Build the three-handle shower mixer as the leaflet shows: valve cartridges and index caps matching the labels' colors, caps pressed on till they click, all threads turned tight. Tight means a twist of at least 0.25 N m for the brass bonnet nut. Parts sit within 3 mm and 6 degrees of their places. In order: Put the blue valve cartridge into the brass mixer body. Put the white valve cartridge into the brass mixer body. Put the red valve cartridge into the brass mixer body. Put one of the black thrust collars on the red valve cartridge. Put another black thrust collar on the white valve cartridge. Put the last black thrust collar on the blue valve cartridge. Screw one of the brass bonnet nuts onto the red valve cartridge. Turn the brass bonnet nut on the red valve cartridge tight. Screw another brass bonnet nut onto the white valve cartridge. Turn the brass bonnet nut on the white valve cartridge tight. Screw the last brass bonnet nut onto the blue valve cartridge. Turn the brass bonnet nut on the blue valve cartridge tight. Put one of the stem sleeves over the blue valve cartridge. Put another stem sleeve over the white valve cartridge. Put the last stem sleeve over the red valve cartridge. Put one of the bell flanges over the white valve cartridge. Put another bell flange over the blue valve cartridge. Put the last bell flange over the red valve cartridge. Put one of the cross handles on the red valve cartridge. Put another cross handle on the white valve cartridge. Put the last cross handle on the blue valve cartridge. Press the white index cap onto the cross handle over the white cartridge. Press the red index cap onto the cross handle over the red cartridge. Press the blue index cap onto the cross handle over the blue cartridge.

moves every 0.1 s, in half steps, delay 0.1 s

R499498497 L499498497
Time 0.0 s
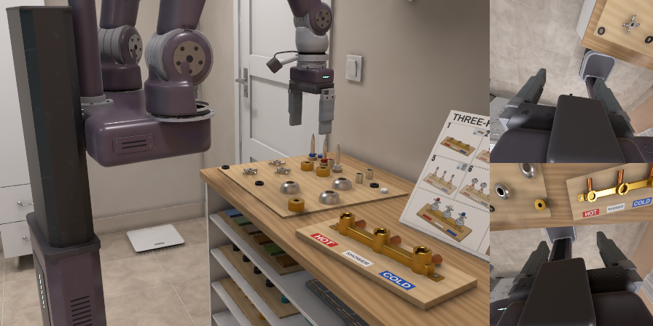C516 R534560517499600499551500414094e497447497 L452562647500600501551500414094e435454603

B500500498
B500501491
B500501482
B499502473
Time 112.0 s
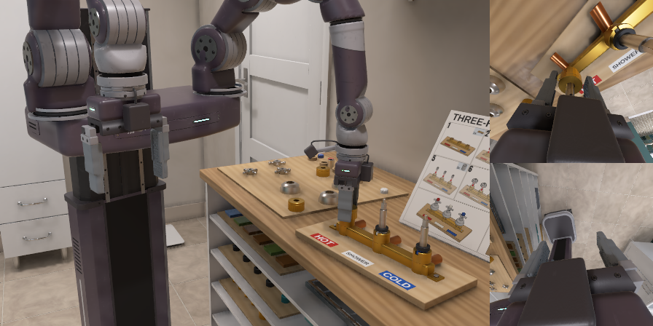C516 R455560427499600501423500436094e430448461 L556607504500600500470500405053e539482515

L500498500500390498500
L498498500500390500500
L498498502500388500500
L498498502500390500500
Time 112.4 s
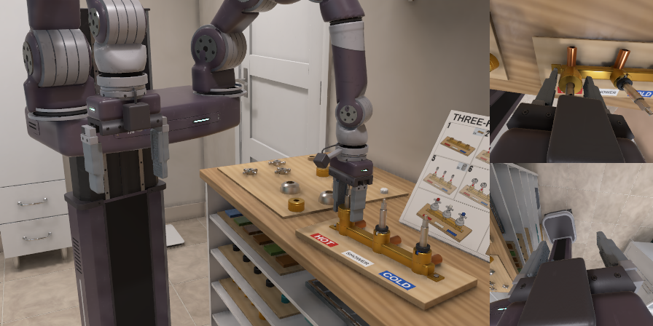C516 R455560427499600501423500436094e430448461 L556607504500600500550500413053e539482515

L498498502500390500500
L498498502500390500500
L498498500500388498500
L498498500502390498500
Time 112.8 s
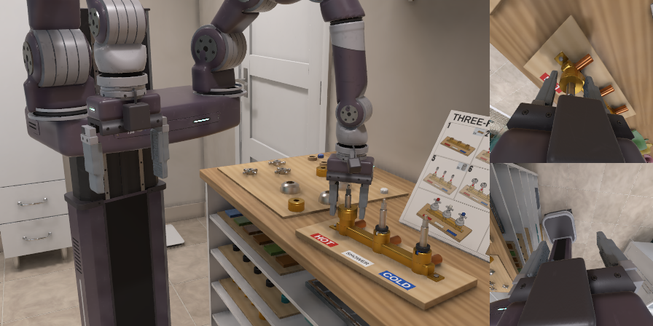C516 R455560427499600501423500436094e430448461 L556607505500600500598500478053e539482515

L498498500502390500500
L500498502500388500500
L500498502500414500500
L498498502500458500500
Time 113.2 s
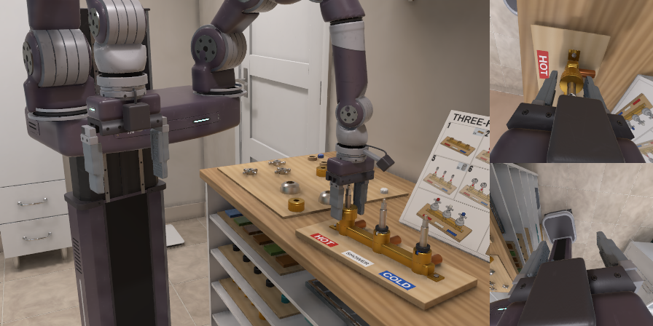C516 R455560427499600501423500436094e430448461 L556607504500600500582500557053e539482515

L498500500
L498500500500500498500
L498498500500500498460
L498498502500500500460
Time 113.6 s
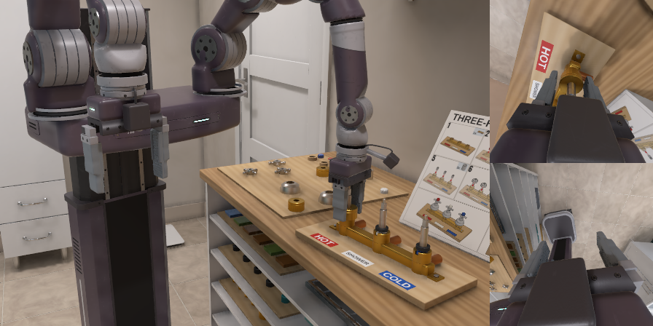C516 R455560427499600501423500436094e430448461 L556607504500600500570500571053e539483515

L498498502500502500460
hold
L498498502500524500500
L498498502500568500500
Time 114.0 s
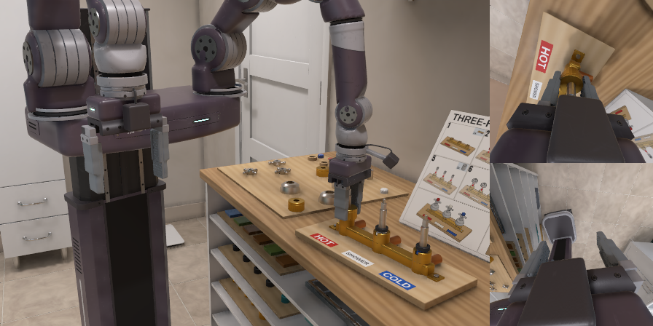C516 R455560427499600501423500436094e430448461 L556607504500600500571500571041e539482515

L498498502500600500500
L498498502500610502500
L498498502500610502500
L498498502500610502500
